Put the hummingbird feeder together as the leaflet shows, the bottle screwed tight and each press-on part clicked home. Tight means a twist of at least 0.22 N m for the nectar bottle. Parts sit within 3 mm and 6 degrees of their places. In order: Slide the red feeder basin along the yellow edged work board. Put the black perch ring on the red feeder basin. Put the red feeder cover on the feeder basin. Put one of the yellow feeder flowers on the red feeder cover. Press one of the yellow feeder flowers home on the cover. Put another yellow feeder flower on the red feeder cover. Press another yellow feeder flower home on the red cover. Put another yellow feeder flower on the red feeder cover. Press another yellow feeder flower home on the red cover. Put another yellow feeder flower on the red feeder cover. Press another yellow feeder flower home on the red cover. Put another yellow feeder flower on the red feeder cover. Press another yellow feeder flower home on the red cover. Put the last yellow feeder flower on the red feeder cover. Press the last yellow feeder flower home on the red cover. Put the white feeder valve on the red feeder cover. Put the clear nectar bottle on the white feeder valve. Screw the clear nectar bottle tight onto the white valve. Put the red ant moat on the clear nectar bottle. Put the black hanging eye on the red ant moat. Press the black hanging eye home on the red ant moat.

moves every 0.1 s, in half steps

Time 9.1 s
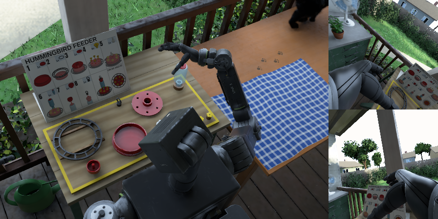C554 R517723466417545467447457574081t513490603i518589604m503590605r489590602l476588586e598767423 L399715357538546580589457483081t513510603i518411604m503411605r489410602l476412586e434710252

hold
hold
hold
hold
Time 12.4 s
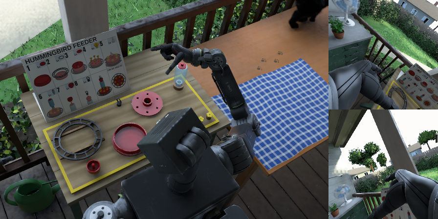C554 R509713457418522446442468575060t513489603i513589604m505536562r492534556l482533550e597765426 L398715356538546581588457483061t513511603i513411604m505463563r492467556l482467550e434710252

R441392412370438539500e488466531
R443392425343428533500e488460534
R443402450318422522500e488456534
R438424483294420507500e490450534
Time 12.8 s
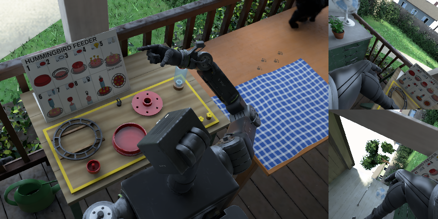C554 R500695444443458429420507559060t513489603i513589604m505536562r492534556l482533550e595759431 L398715356538546581588457483061t513511603i513411604m505463563r492467556l482467550e434710252

R425462520274420492500e492446533
R411516551257424477500e497444530
R399580569247432462500
R399648572240446450500
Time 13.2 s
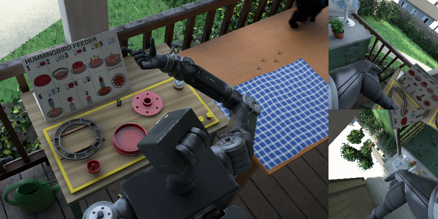C554 R488690451456410499412544483060t513489603i513589604m505536562r492534556l482533550e594751436 L398715356538546581588457483061t513511603i513411604m505463563r492467556l482467550e434711252

R412708559239464441500
R440756537242486436500
R479784505252508429500e512440513
R520792473267526425500e517442510
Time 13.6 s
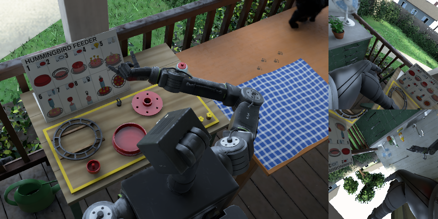C554 R475727461432487573427501432060t513489603i513589604m505536562r492534556l482533550e595743438 L398715356538546581588457483061t513511603i513411604m505463563r492467556l482467550e434710252

R557774443289540422500e516444508
R588740423313552421500e516450505
R602698413340556424500e511454505
R607656412366556429500e511464502
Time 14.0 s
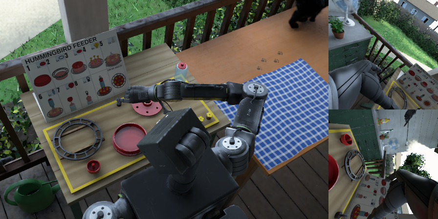C554 R484765453457573553411476461060t513489603i513589604m505536562r492534556l482533550e598736439 L398715356538546581588457483061t513511603i513411604m505463563r492467556l482467550e434711252

R597614419395550438500e508472501
R580578434421540449500e506480501
R557548453448528463500e503490500
R533524471469516478500e498494501
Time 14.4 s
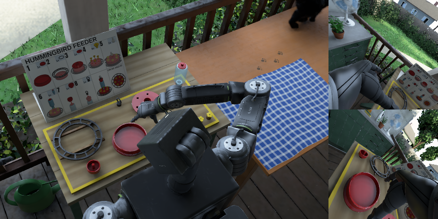C554 R500785439495600506400495497060t513489603i513589604m505536562r492534556l482533550e599732439 L398715356538546581588457483061t513511603i513411604m505463563r492467556l482467550e434711252

Re498498501
R505502494495502496500
hold
hold
hold
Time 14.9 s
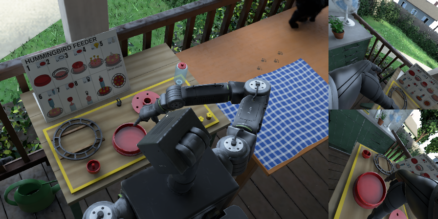C554 R502787437500600500400500501060t513489603i513589604m505536562r492534556l482533550e599732439 L398715356538546581588457483061t513511603i513411604m505463563r492467556l482467550e434711252

hold
hold
R503498500
hold
hold
R503498498
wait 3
L501502502
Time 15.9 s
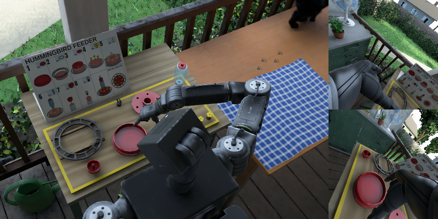C554 R502787437500600500400500500060t513489603i513589604m505536562r492534556l482533550e599732439 L398715356538546581588457483061t513511603i513411604m505463563r492467556l482467550e434711252

L495514514497504502500
L487532529493512508500e460516527
L477556554487520512500e436524544
L473582582481528519500e412534569
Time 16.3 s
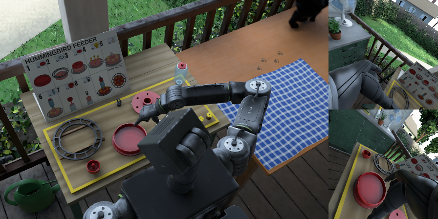C554 R503787437500600500400500500060t513489603i513589604m505536562r492534556l482533550e599732439 L397719360540549577589458480061t513511603i513411604m505463563r492467556l482467550e430712255

L476608609474536526500e395538597
L486630634468546534500e385542624
L501646653462554543500
L520656666459562552500
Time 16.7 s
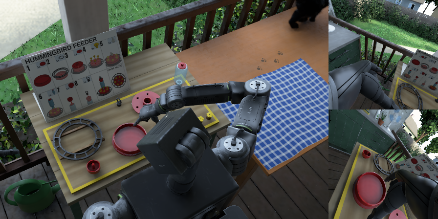C554 R502787437500600500400500500060t513489603i513589604m505536562r492534556l482533550e599732439 L393738378547566559588467466061t513511603i513411604m505463563r492467556l482467550e413718272

Re500502500 L539660672458568561500e411534689
L557656669458570568500e429528698
L566642658460572571500e452516701
L571622641464570573500e472508689
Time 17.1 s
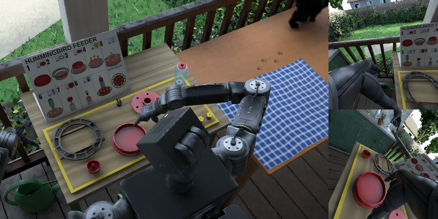C554 R502787437500600500400500500060t513489603i513589604m505536562r492534556l482533550e599732439 L399763402538589525578484440061t513511603i513411604m505463563r492467556l482467550e401723301

L569600621470566571500e490502673
L562578598477558564500e503504646
L550556575483546552500e508502613
L537538550488532538500e509498580
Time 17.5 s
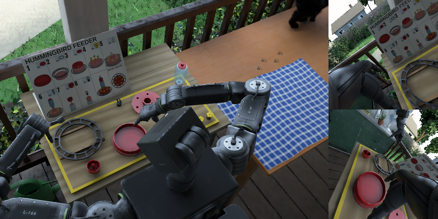C554 R503787437500600500400500500060t513489603i513589604m505536562r492534556l482533550e599732439 L408777419510599503558497419061t513511603i513411604m505463563r492467556l482467550e400723324

Le507500547
L511508512
hold
hold
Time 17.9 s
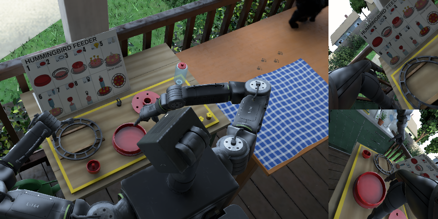C554 R503787437500600500400500500060t513489603i513589604m505536562r492534556l482533550e599732439 L410780422500600500552500415061t513511603i513411604m505463563r492467556l482467550e400723330

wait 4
L502498496
hold
hold
hold
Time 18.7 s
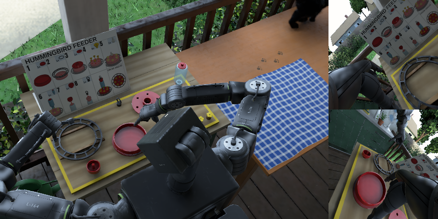C554 R503787437500600500400500500060t513489603i513589604m505536562r492534556l482533550e599732439 L410780422500600500552500415061t513511603i513411604m505463563r492467556l482467550e400723330

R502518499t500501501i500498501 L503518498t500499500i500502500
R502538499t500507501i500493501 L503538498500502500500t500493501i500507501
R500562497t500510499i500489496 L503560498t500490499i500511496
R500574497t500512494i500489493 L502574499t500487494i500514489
